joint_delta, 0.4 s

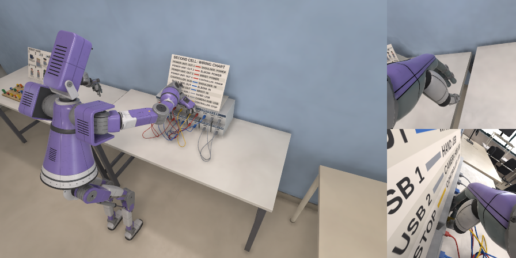R joints 88 33 -65 57 31 -99 114, 614 -373 126, 10 -1 -100, -8 -100 0, 5, tips 11 35 124, 28 52 125, 8 56 124, -10 43 56. L joints 66 67 -48 125 38 -92 88, 471 309 193, 8 -6 -100, -78 -62 -2, 25, tips 15 -27 125, 23 -67 126, 6 -67 125, -10 -40 66. Torso joints 468. Base. Camera -440 -940 1113, 64 33 -69, 44 -90 -3

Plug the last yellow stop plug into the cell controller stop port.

R507483499480495511495495t508533485i492487494m497487493r500500500 L500499499496500502498501t500501500r500500500 B500500500
